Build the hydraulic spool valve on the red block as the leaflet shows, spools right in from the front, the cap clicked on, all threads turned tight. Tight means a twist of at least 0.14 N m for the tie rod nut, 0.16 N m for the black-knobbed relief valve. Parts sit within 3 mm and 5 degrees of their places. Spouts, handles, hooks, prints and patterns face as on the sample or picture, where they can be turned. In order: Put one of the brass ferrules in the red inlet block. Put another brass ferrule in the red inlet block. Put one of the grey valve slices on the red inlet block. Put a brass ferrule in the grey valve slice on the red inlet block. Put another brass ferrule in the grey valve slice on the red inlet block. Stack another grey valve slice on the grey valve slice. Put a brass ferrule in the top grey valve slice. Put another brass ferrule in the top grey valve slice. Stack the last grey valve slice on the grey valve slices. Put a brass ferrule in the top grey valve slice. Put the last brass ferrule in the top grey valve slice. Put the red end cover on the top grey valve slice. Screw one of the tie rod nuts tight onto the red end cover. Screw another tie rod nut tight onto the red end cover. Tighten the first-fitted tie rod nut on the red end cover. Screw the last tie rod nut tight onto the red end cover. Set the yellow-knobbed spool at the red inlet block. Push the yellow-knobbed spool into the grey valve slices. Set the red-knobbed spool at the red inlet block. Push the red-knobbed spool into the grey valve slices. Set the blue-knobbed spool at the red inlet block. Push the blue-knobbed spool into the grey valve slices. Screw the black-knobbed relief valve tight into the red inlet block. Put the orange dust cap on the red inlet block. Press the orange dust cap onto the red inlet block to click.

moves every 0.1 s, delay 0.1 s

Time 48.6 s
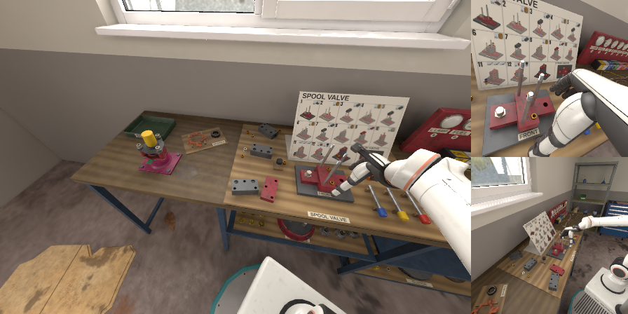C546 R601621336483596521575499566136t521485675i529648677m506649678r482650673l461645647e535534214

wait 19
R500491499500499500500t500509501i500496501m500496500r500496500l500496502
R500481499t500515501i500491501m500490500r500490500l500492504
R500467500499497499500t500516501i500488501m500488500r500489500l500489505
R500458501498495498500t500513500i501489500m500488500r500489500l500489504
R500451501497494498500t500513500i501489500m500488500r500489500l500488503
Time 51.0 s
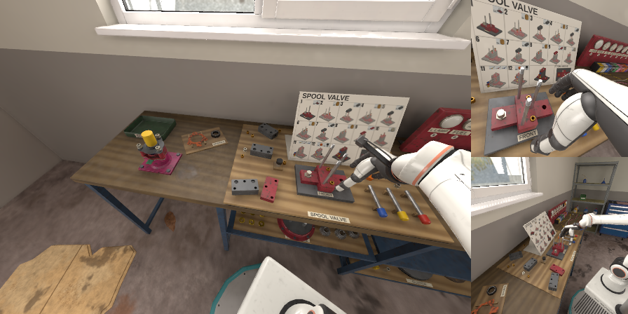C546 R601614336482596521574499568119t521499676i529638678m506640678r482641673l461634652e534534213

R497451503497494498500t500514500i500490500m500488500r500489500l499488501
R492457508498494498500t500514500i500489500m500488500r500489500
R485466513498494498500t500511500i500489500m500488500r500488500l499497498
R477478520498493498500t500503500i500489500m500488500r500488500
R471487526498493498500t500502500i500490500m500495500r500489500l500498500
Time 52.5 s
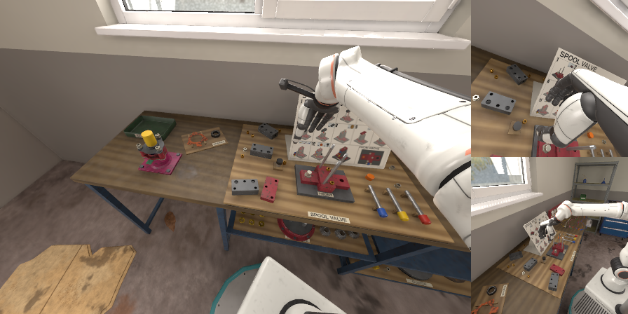C547 R557595374493600504546500589066t521523676i530610678m506610678r482611673l461615655e548531236

R469535526500494498500
R470537525500494498500
R471538525500494498500
R472537525500494499500
R474535522500494499500
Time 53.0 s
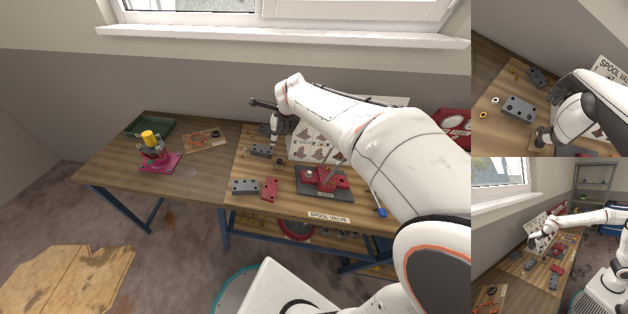C547 R540614388498600500536500593066t521522676i530610678m506610678r482611673l461615655e546534253

R478532519500495499500
R487526511501497499500
R496518504501499500500
R501509499
hold
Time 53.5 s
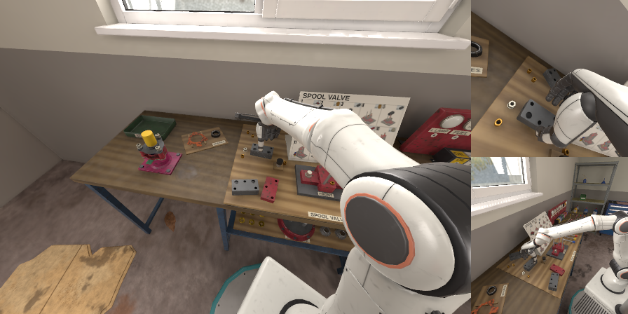C547 R531630396501600499529501596066t521522676i530610678m506610678r482611673l461615655e542538265

hold
hold
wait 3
R501498498
hold
hold
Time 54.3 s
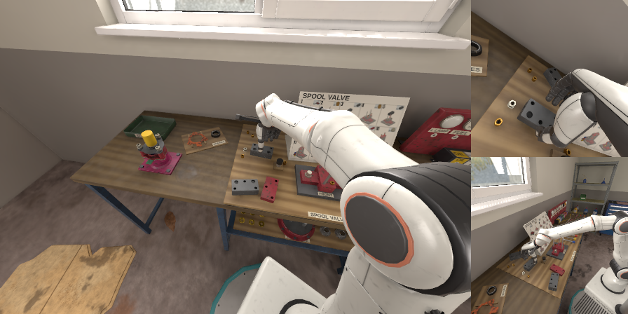C547 R531630396500600500529500596066t521522676i530610678m506610678r482611673l461615655e543538265

hold
R501505499
R501512499
R501517499501501500500
R501516499501501500500
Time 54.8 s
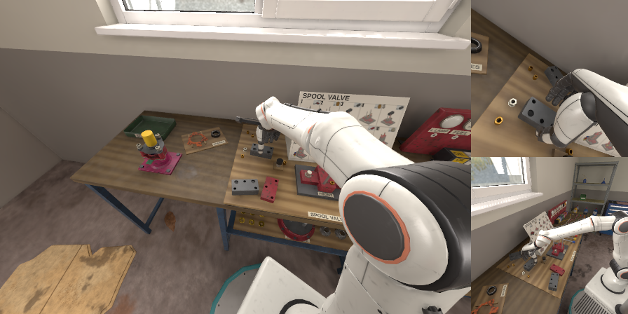C547 R531634396500600499529501596066t521522676i530610678m506610678r482611673l461615655e542538266

R501515498
R501513499
R501507499
hold
hold
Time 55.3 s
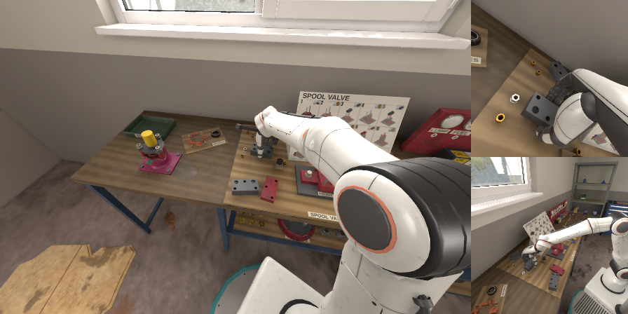C547 R532641396500600500530500596066t521522676i530610678m506610678r482611673l461615655e542539268

Rt500503500i500498500m500496499r500497500l500498500
Rt500505500i500495500m500494499r500495500l500496500
Rt500505500r500495500
Rt500504500i500496500m499496500r500495500l500496500
Rt500504500i500496500m499496500r500494500l500496500
Ri500496500m500501500r500494500l500496500
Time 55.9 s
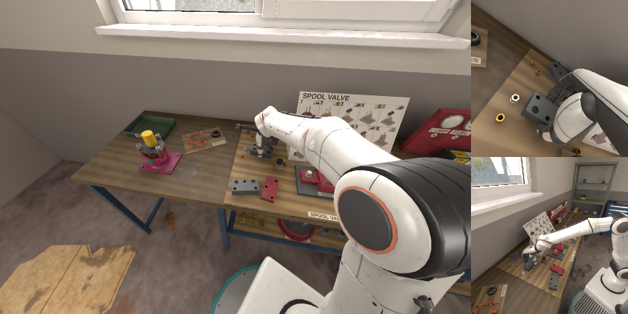C547 R532641396500600500530500596056t522528676i530605678m506605678r482606673l461610655e542539268

Rt500499500i500500501r500494500l500496500
Rt501513498i500494499m500496499r500498499l500495500
Rt502528493i500487497m500491498r500496499
Rt503539489i499480495m500489497r501493498
Rr501494499
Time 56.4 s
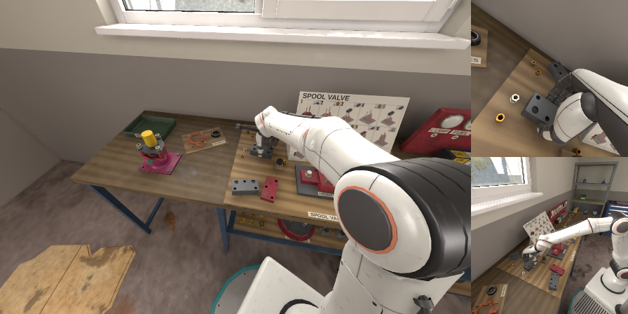C547 R532641396500600500530500596051t522530676i530602678m506602677r482602673l461603655e542539268

Rt502538489i499479495m500489498r501494499l500497500
hold
hold
Rr500494499
R500497499
R500491499
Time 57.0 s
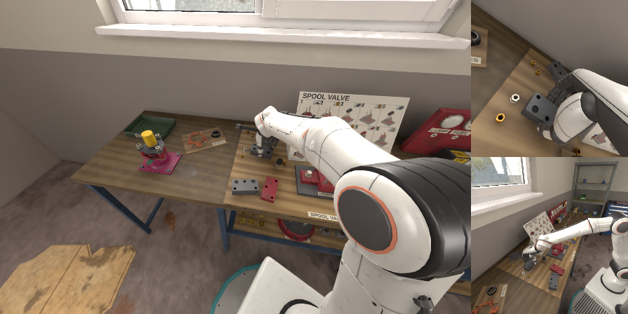C547 R532641396500600500530500596049t523531676i529602678m505602678r482601673l461600655e542539268

R500483499
R502474498501498500500
R505469496501495500500
R510466491500490500500
R514467488500486500500
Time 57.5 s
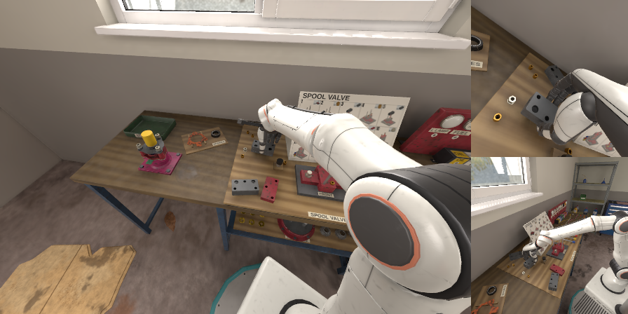C547 R533633395500600500525500597049t523532676i529603678m505602678r482600673l461600655e543537264

R517469486501483500500t500538489r501493498
R519471484500482500500
R519470484500482500500
R518470484500482501500t499538488m501489496
R519470484499482501500
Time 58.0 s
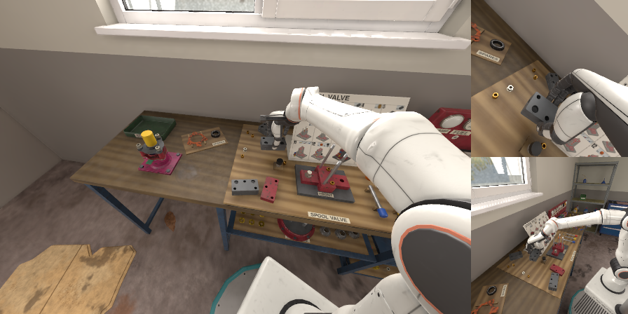C547 R542619388501600501492499600049t523532677i529603678m505602678r482600673l461600655e548534254

R519471484499482500500
R519472484500482500500
R520473483500482501500
R521473481499482501500
R521474481499481500500
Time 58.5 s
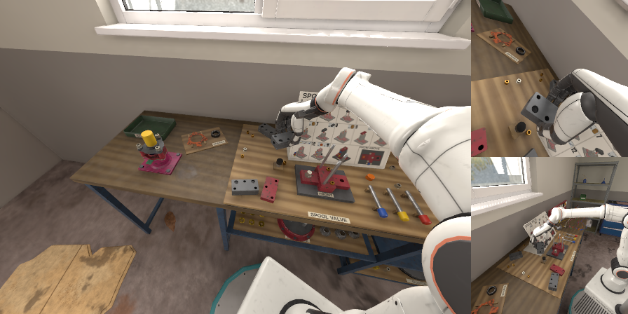C547 R552606380500600501459499591049t523532676i529602678m505602678r482600673l461600655e551533249

R522476481499481500500
R522477481499482500500
R523478480498482501500
R522479480498482501500
R523481480498482500500t498538488i500479495r500494499
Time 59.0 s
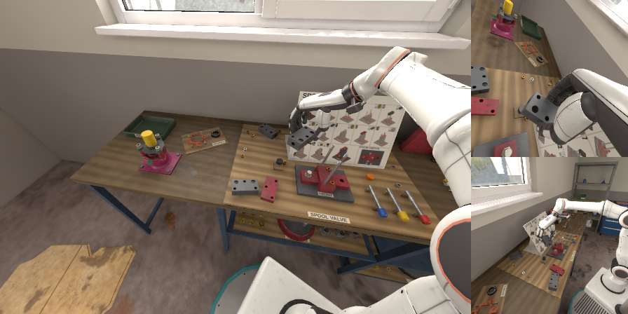C547 R564596370500600502430499571049t523532676i529602678m505602678r482600673l461600655e555534251

R523481479498482500500
R525484478498482500500
R525486478498482501500
R525487478498482501500
R525488478498482500500
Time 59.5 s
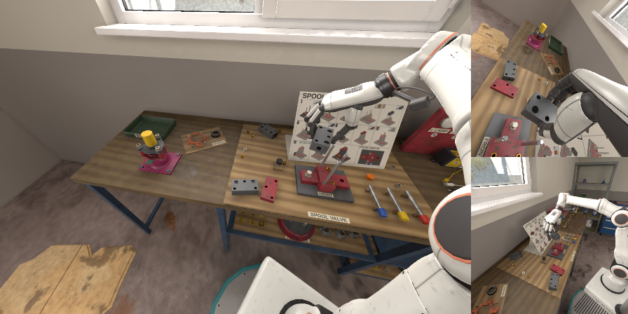C547 R577589359500600503410498543049t522532676i530602678m505602678r482601673l461600655e561536257

R523489479497484500500
R520491481497486500500
R513495487498491500500
R506499492498495500500
hold
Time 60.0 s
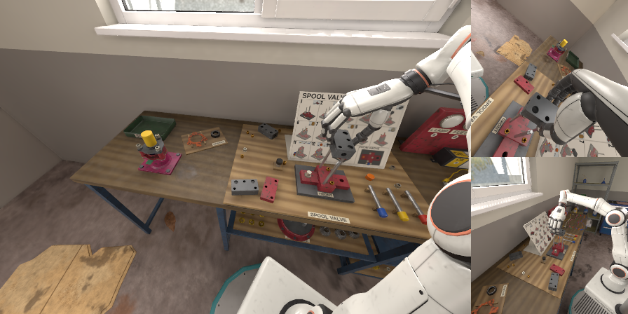C547 R588586351500600503402499519049t522532676i530602678m505602678r482601673l461600655e567539262

R500498498
R500496498499500500500
hold
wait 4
R499495498
hold
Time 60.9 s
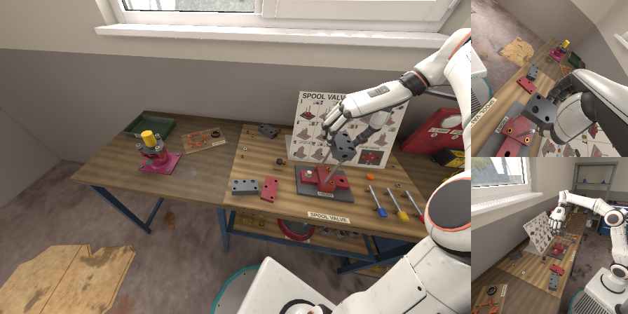C547 R588587351500600501402499518049t522532676i530602678m505602678r482601673l461600655e567539263

R499495498
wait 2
R505499497500499500500
R510502496501498500500
R512504496501497500500
R510503496
R506503497500499500500
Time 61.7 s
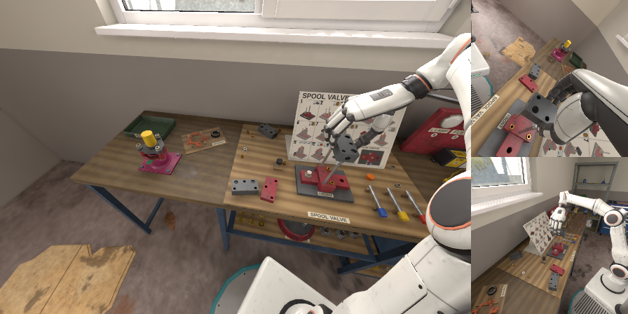C547 R591590350500600502401499515049t522532676i530602678m505602678r482601673l461600655e569540263

R502502497t498538488m501488496r501492498
R500501498
R499501498
R500504499
R499507499
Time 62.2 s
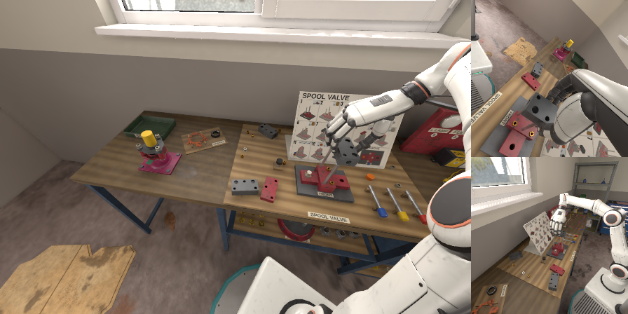C547 R593594349500600502401499514049t522531676i530602678m506602678r482601673l461600655e569540263

R500513498
R500519498501499500500
R500523498
R499524498
R499523498
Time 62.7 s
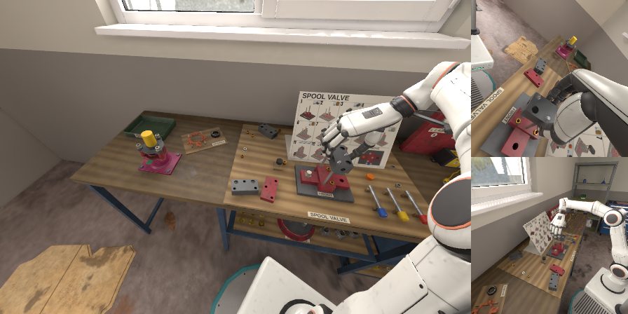C547 R593604349499600502401499514049t522531676i530602678m506602678r482601673l461600655e569540263

R499523498
R500523498
R500522498
R499518499
R499512499
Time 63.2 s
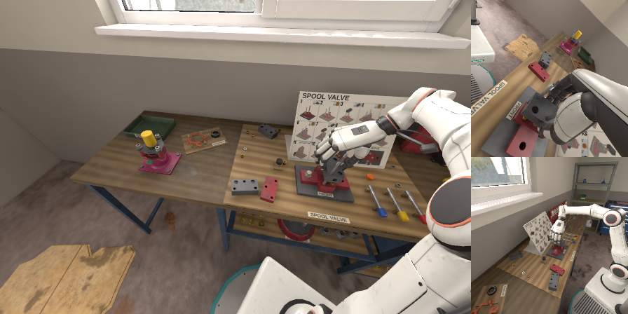C547 R593620349499600502401499514049t522531676i530602678m506602678r482601673l461600655e569540264

R499508498
R500506498
R500505498
R500505498
R500500498
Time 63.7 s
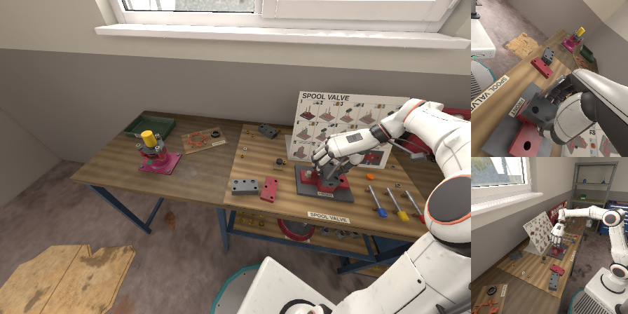C547 R593626349500600502401499514049t521531676i530602678m506602678r482601673l461600655e570541265

R500498499
R500497499
hold
hold
R499501499t499520496i500490498m500494498r500497499
Rt500499500i500499500m500499500r500499500
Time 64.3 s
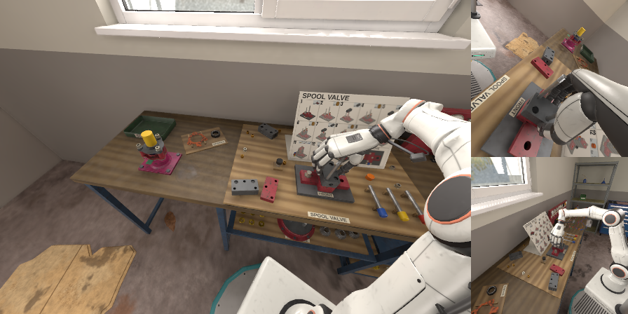C547 R593626350500600502401499514049t521531676i530602678m506602678r482601673l461600655e570541265

Ri500501500m500501500r500501500l500501500
Rt500499500i500502500m500502500r500502500l500502500
Rt500499500i500503500m500503500r500503500l500503500
R500500498t500499500i500503500m500503500r500503500l500504500
Rt500492500i500508500m500508500r500509500l500513500
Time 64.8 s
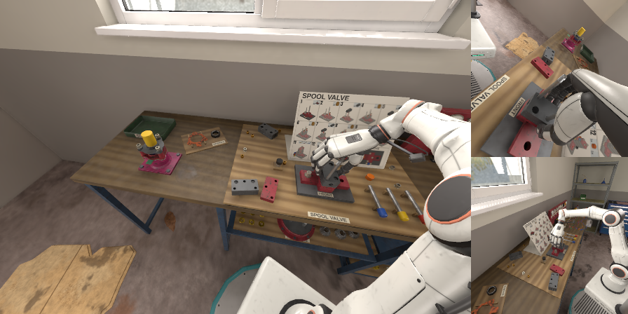C547 R593627350500600503401499514056t522527677i530605678m506604678r482604673l461602655e570541265

Ri500505500m500506500
Rt500496500
hold
R500495499
R500487499t500501500
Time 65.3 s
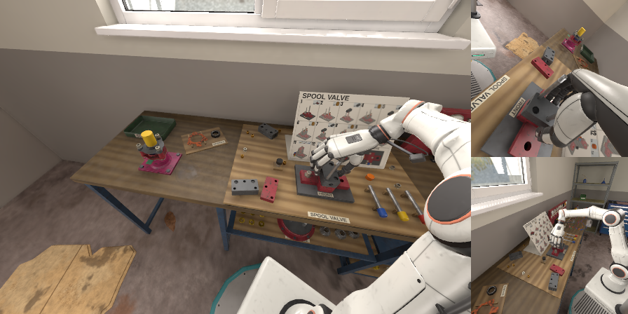C547 R593627349500600502401499514068t521521677i530610678m506611678r482612673l461614655e570541265

R500480501
R501475505
R501471513
R500466521
R499464527
